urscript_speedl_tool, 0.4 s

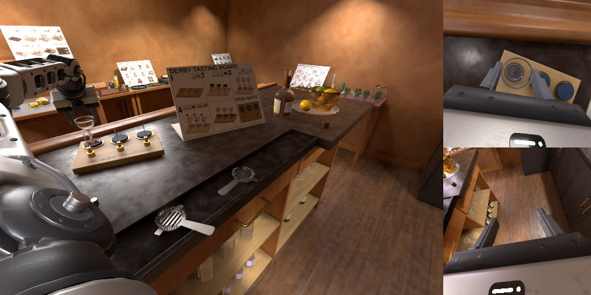R 519 135 65, 55 53 65, 76 0 -64, 76. L -477 258 641, -28 87 41, 82 0 57, 56. Base. Head 48 30. Camera 381, 0 50 87, 100 0 0

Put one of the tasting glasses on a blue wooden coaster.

speedl(in_tool([0.000, 0.000, 0.000, 0.00, 0.00, 0.00]), a=5) # right
rq_move(78) # right
speedl(in_tool([0.000, 0.000, 0.000, 0.00, 0.00, 0.00]), a=5) # left
rq_move(96) # left
set_base([0.000, 0.000, 0.000])
set_head([0.00, 0.00])
